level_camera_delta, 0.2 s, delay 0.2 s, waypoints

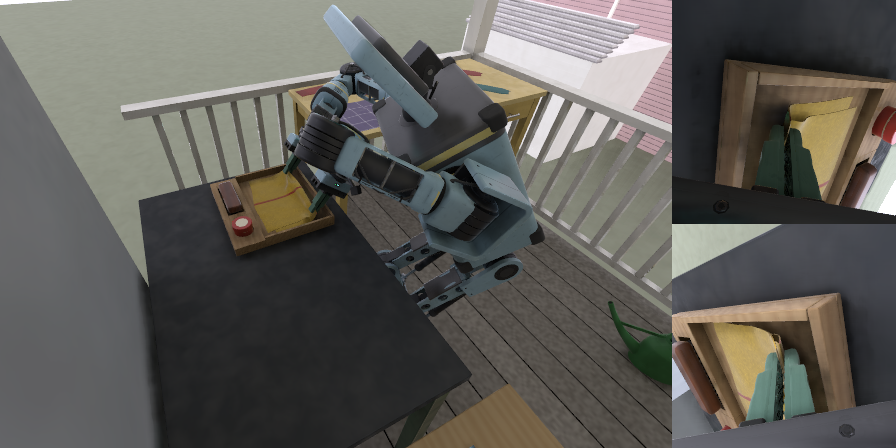R -159 670 996, -55 79 -28, 72 62 33, 4. L -58 671 794, -55 79 -28, -72 -62 -33, 3. Base. Camera 706, 1 68 73, 100 -1 0

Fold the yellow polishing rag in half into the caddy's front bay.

R499499500500500500512 L500500500500500500513 B500500500
